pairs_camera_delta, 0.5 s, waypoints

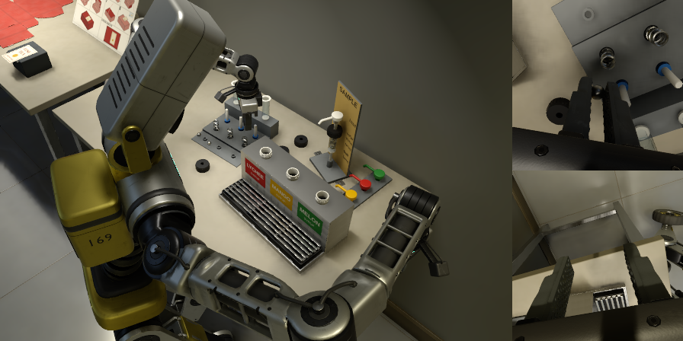R 275 208 938, 0 70 71, -76 47 -45, 50. L -27 -146 1464, 0 69 72, -18 -71 68, 13. Base. Camera 1062, 0 -70 -72

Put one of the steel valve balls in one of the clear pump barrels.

R: position x=+0 y=+0 z=+0 | L: position x=+38 y=-85 z=+0 rotation rx=-0.1 ry=+9.7 rz=+9.9 grip=-3 | base forward=+0 left=+0 turn_left=+0.0
